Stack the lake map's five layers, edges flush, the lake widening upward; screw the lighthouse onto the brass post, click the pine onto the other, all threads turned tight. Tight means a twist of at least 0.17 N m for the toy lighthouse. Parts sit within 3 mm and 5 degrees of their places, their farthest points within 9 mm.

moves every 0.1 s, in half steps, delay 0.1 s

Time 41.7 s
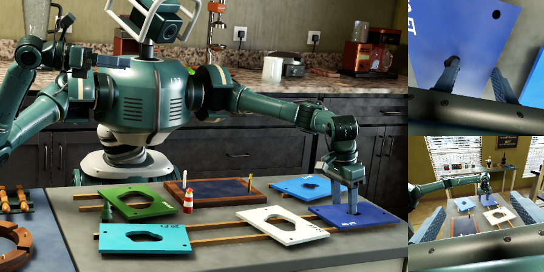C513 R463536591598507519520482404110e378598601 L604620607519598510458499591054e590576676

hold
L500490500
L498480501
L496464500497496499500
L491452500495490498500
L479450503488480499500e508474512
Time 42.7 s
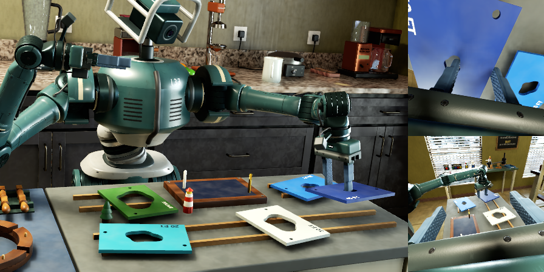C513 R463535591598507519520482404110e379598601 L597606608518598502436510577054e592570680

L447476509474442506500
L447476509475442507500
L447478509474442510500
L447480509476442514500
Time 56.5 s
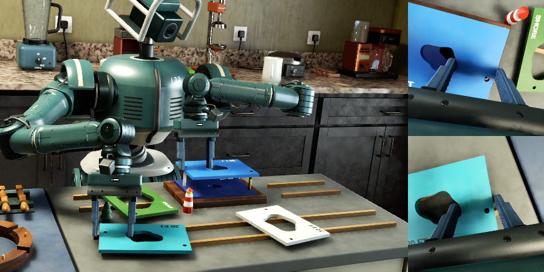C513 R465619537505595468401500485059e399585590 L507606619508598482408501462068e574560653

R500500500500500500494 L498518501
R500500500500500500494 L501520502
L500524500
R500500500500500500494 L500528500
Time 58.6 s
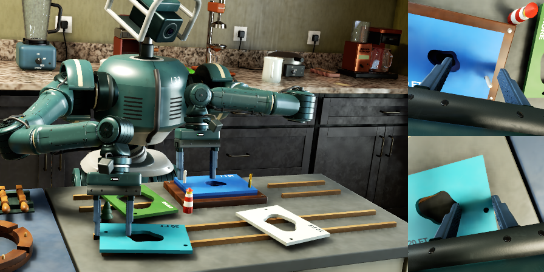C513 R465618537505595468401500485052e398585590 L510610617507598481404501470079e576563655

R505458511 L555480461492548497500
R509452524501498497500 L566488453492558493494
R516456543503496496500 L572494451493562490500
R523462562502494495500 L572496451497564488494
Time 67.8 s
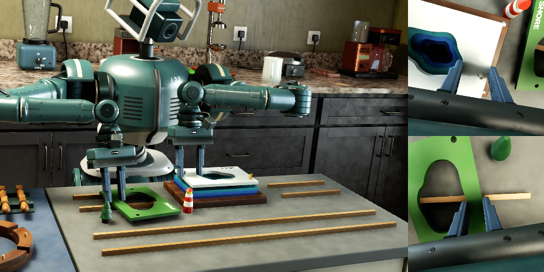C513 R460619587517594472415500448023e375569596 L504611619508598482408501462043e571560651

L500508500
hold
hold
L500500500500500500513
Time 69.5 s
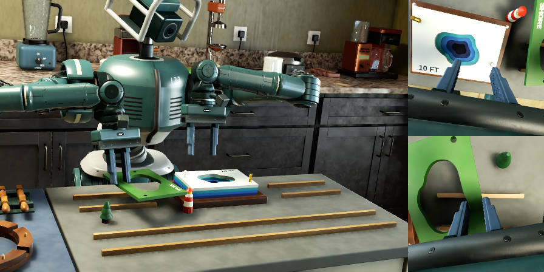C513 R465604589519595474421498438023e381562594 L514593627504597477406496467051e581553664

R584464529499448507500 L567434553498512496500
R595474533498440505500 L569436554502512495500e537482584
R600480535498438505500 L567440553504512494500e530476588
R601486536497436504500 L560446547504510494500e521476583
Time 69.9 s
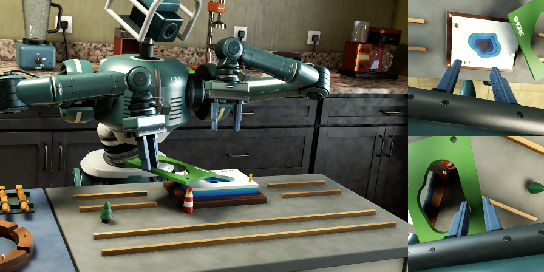C513 R482598595522596481450495414023e395558589 L527580637505597476403499475051e589550678

R601492536498436501500 L550456541505508496500e514486567
R601500536502436499500 L535470528505506496500e507490543
R601506536505436497500 L521482517e503492525
R594510535508440494500 L510492506
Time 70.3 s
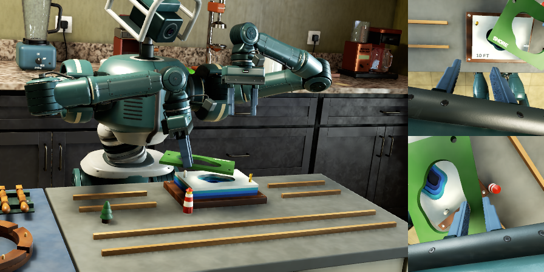C513 R505597603527596494497494400023e417558587 L536572645507597478402502481051e592546693

R582512532510446493500
R562514524508458494500
R543512517504470494500
R522508509502484495500
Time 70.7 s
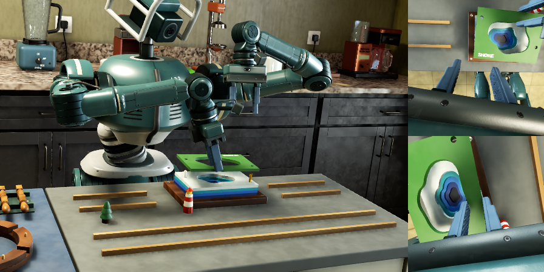C513 R522600609530595510533499406023e432563589 L537571645507597478402503481051e592546695

R508504503
R500502500
hold
hold
hold
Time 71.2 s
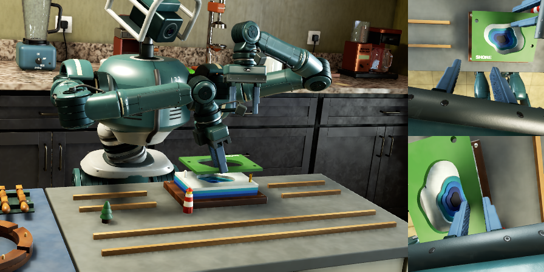C513 R523601610531594512538499407023e434564589 L537571645507597478402503481051e592546695

R497502499
R496504497501500502500
R494506496
R491508495
R492512497
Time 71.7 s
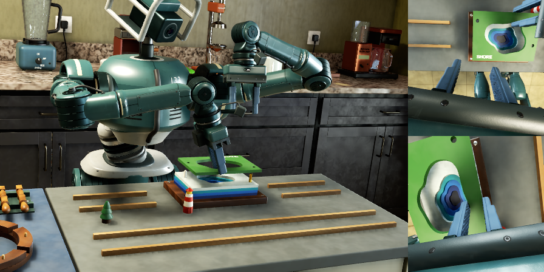C513 R523602610530595512538500407023e434565589 L537571645507597478402503481051e592546695

R495514498
R497514499
R499514498
R500514500
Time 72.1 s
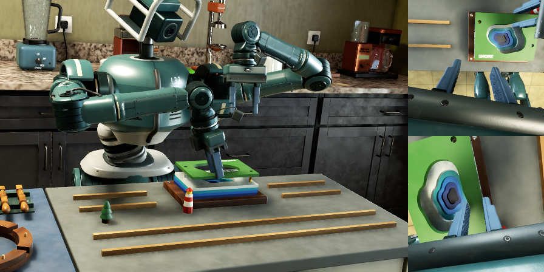C513 R521605609530595512538500407023e432567589 L537571645507597478402503481051e592546695

R500514500
R500514500
R500512500
R500510500
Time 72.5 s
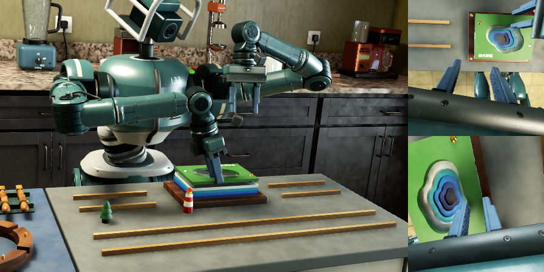C513 R521608609530595512538500407023e432568588 L537571645507597478402503481051e592546695

R500508500
R500506500
R500504500
hold
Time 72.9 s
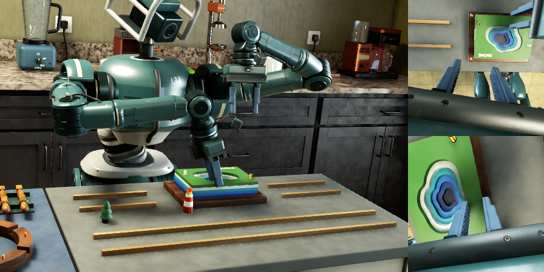C513 R521610609530595512537500407023e432569588 L537571645507597478402503481051e592546695

hold
R501502502500500500512
hold
hold
hold
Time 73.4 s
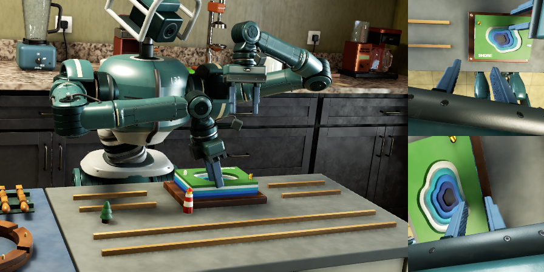C513 R521610609530595512538500407035e432569588 L537571645507597478402503481051e592546695

R500500500
R500496500
R499488498
R496476497500502500500
R489470490498510501500 L497502495
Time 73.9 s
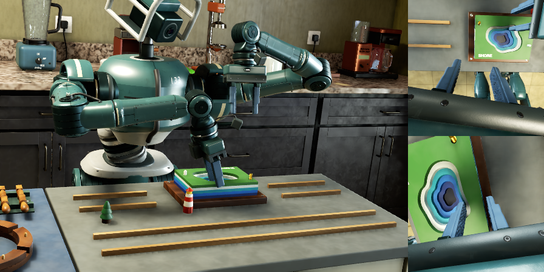C513 R521609609530595512538500407035e432569588 L537571645507597478402503481051e592546695

R475468479495520503500 L491506486
R455472466491532504500 L483514473498502501500
R438480452487544506500 L473520453497502504500
R426490442486554504521 L463528436495500504500
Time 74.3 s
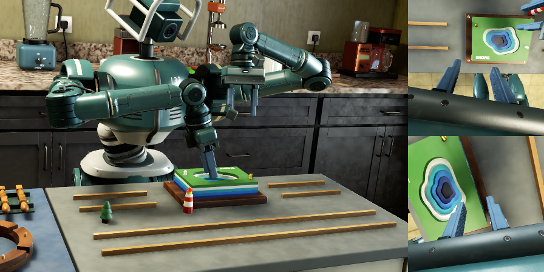C513 R516602605530595504523497403035e427563588 L535573642507597478402502481051e592546691

R420496438487558501500 L455534424494500505500
R416500438491560500500 L450538417494502505500
R416500438496560497500 L451540415495502504500
R414500439500560496500 L451540415500500504500
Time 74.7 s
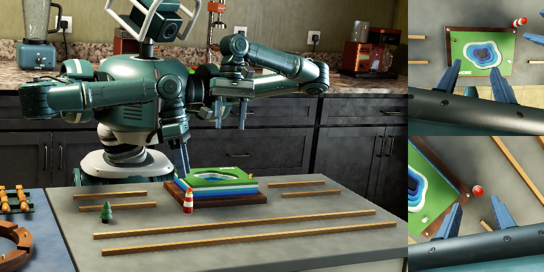C513 R498601591526595483480488403054e411560587 L526580626503597474402498482051e587547677

R412502440505560496500 L450542417504500505500e457508427
R414504439506560495500 L452544421510500502500
R414506439506560493500e425504520 L453546423516500501500
R416508444504558494500e431504522 L454546426522500501500
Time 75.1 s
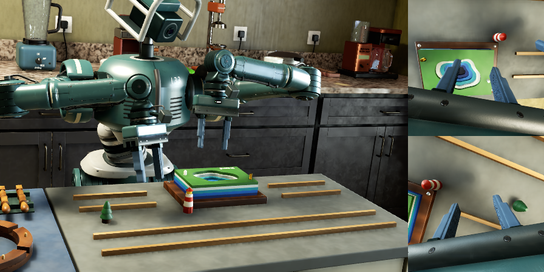C513 R476601576519595475434493425056e389561590 L514591606501598480402497482051e574550656

R423510448504552494500e440510522 L458546434524500500500
R438514456502542495500e456508519 L466544447522500501500
R456516468500530496500 L476538463516500501500
R474514481501518497500 L486528476509500500500
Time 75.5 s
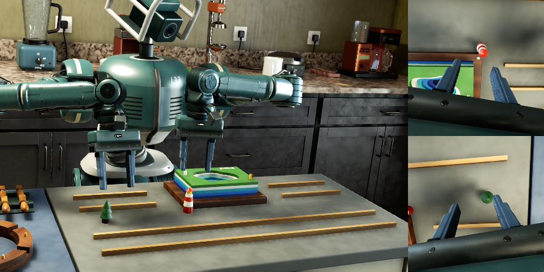C513 R460604566514595471411499454056e379563595 L505601593501600497402501482051e560554643

R489514494502508499500 L495518489
R497508499 L498510496
R502504499498500501500 L500504500500500500500
hold
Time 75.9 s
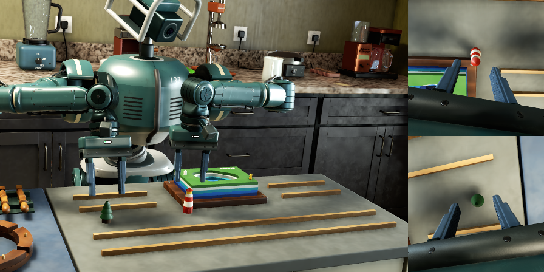C513 R458606564513595471409500460056e378564595 L504604591501600500402501482051e558556642

R501500502500500500500
hold
L502504499
L502512499
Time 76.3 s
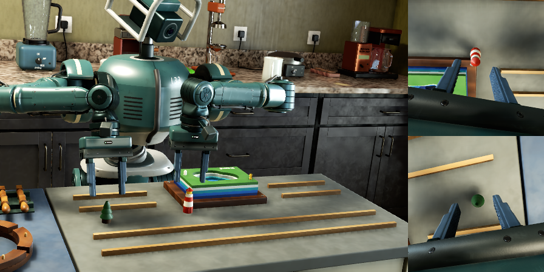C513 R458607564513594470408500460056e378564595 L504605591501600500402501482051e558556642

L500526500
L500540500
L500550500
L500554500
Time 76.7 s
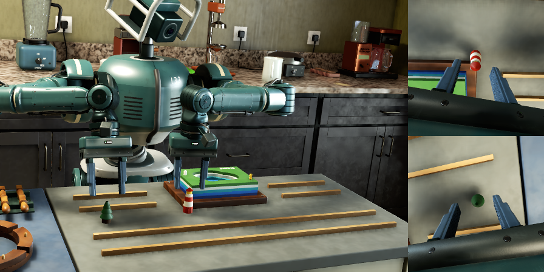C513 R458606564513594470408500460056e378564595 L504610591501600500402501482051e559558642

L500550500
L500540500
L500528500
L500518500
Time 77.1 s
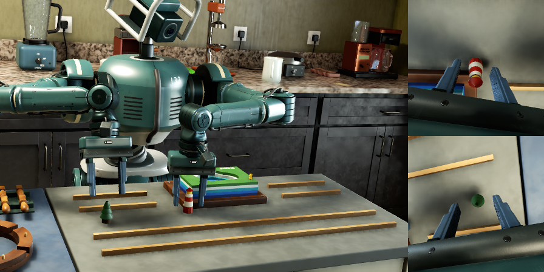C513 R458606564513594470408500460056e378564595 L504621591501600500402501482051e559564642

hold
L500502500
L500500500500500500494
hold
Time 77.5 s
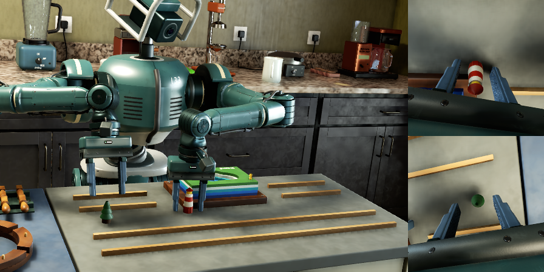C513 R458606564513594470408500460056e378564595 L504623591501600500402501482051e559565642

L500500500500500500494
L500500500500500500494
L500500500500500500494
L500500500500500500494
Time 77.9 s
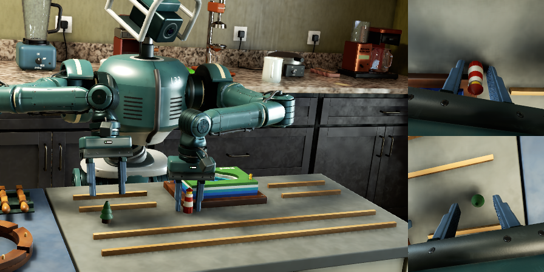C513 R458606564513595470408500460056e378564595 L504623591501600500402501482039e559565642

L500500500500500500494
L500500500500500500494
L500500500500500500494
L500500500500500500494
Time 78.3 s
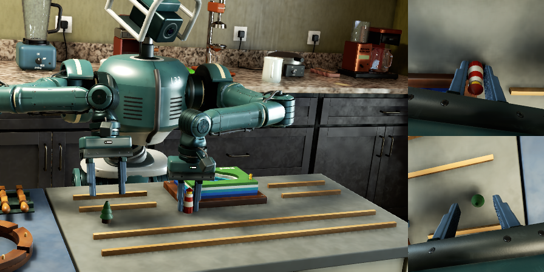C513 R458606564513594470408500460056e378564595 L504623591501600500402501482027e559565642

L500500500500500500494
hold
L500500500500500500494
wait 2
L500490500
L500478500
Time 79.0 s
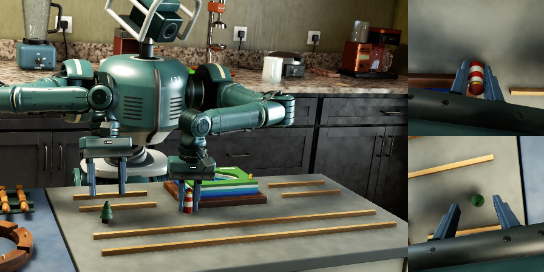C513 R458606564513595470408500460056e378564595 L504623591501600500402501482023e559565642

L501460497
L503444496
L504436500498494501500
L511434504492486502500
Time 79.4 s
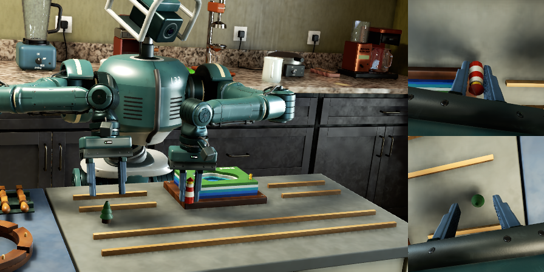C513 R458606564513595470408500460056e378564595 L504615590501600500402501482023e559561642

L521444512486474502500
R500500500 L528458518479462503500
L534470521477450507500
L540476523474444510500
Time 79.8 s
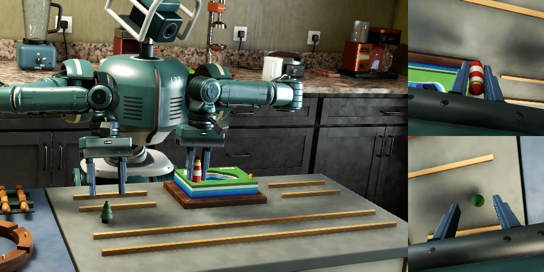C513 R458607564513595470408500460056e378564595 L509603592501599489407496463023e566555647

L541478527476444514500
L543480531481442516500
L544482532487440515500
L547484533492440515500
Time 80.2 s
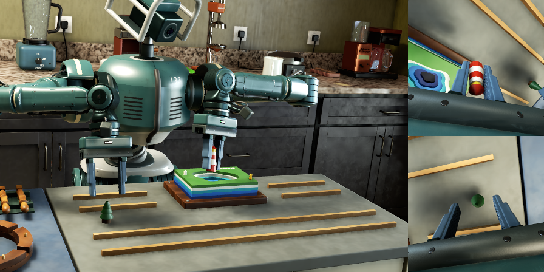C513 R458607564513595470408500460056e378564595 L519597599500595469436476426023e580553662

L548486537499440516500
L547488540504438518500e526492545
L545490539510438517500
L543492539517440516500
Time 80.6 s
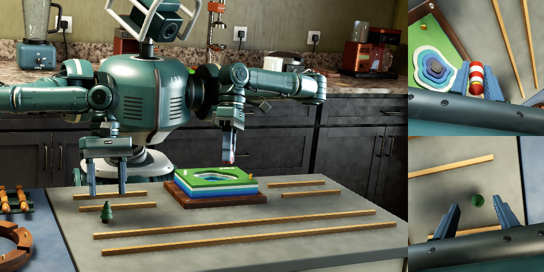C513 R458606564513595470408500460056e378564595 L528594606502595468474470408023e585553670

L541494540523442516500
L541496540527444514500
L539498537527448510500
L534502535525452506500
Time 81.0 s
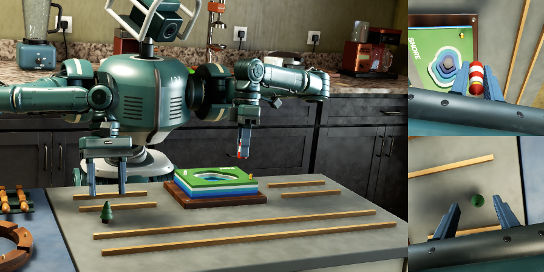C513 R458607564513594470408500460056e378564595 L537593615502599484520484403023e589552677

L526506527520464504500
L517508518512474503500
L509510509506486499500
L504508503502496499500
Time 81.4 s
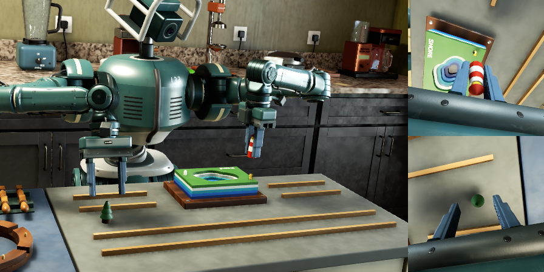C513 R458607564513595470408500460056e378564595 L544594622500600499548499412023e590553680

L500504500
hold
hold
L500506500
L500512500
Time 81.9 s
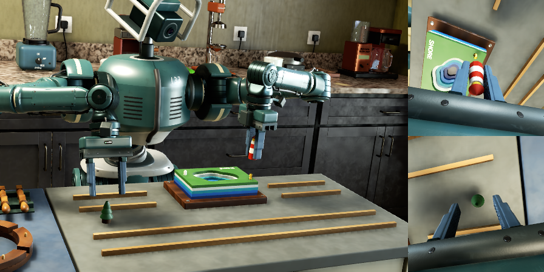C513 R458607564513594470408500460056e378564595 L544595622501600500550500413023e590554680

L500522500
L498530501
L500532500
L500530500
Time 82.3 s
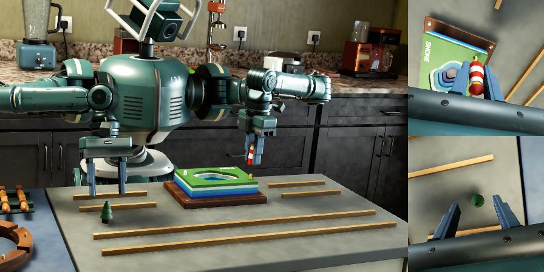C513 R458607564513594470408500460056e378564595 L544600622501600500550500413023e591555680

L500524500
L500518500
L500514500
L500512500
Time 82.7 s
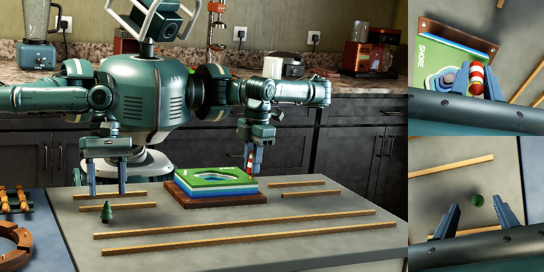C513 R458607564513594470408500460056e378564595 L544605622501600500550500413023e591558680

L500508500
L501504502
hold
L500500500
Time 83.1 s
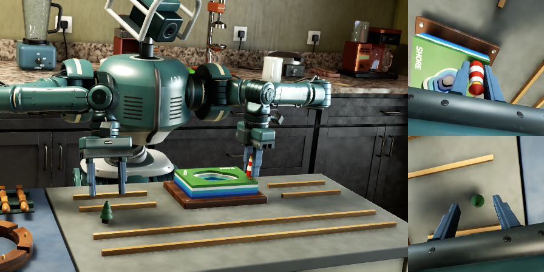C513 R458607564513595470408500460056e378564595 L544607622501600500550500413023e591559680

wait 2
L500504500
L500506500
L500508500e501498502
L500508500500504500500e501498502
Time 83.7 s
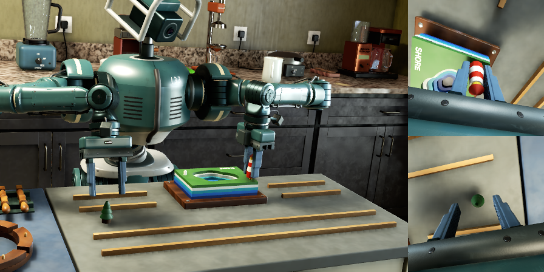C513 R458607564513595470408500460056e378564595 L544608622501600500550500413023e591559680

L500504500500522500500e501500502
L500504500500546500500
L500504500500574500500
L500504500500598500500
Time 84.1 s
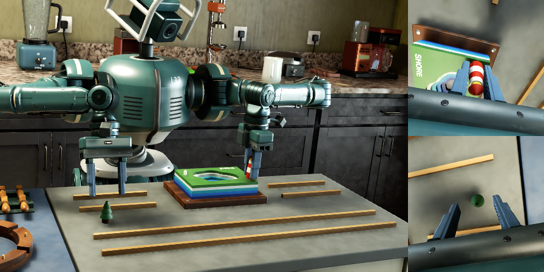C513 R458607564513595470408500460056e378564595 L544608622501600500534500406023e591559680

L500504500500608500500
L502504499500608500500e500502500
L502504499500608500500
L502504499499608498500
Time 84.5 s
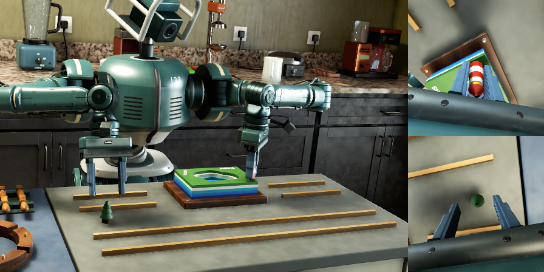C513 R458607564513594470408500460056e378564595 L544608622500600500459500409023e591560680

L502504499499608498500
L502504499500610500500
L502504499499610498500e500502500
L502504499499608498500
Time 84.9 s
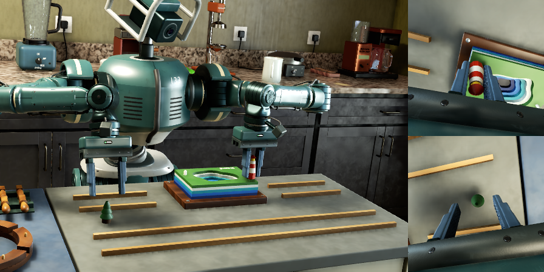C513 R458606564513594470408500460056e378564595 L544608622500600501405500468023e591562680

L502504499500608500500
L502504499500608500500
L502504499499608498500
L502504499499608498500e500502500
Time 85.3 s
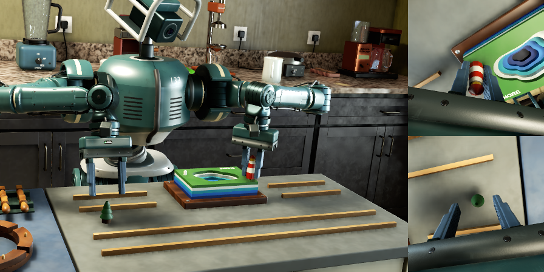C513 R458606564513594470408500460056e378564595 L544608622500600501412500547023e591562680

L502504499500610500500
L502504499500608500500
L502504499499608498500
L502504499499608498500
